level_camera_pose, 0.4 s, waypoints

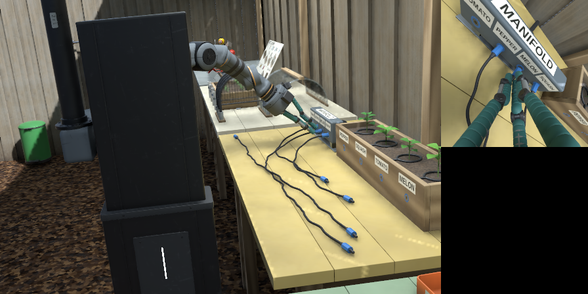R 291 465 1743, 71 70 6, 70 -71 5, 9. Base. Camera 526, -2 28 96, 100 9 0
R573616686571570506570429505009 B500500500

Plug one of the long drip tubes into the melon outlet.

R580615684574567505567426504000
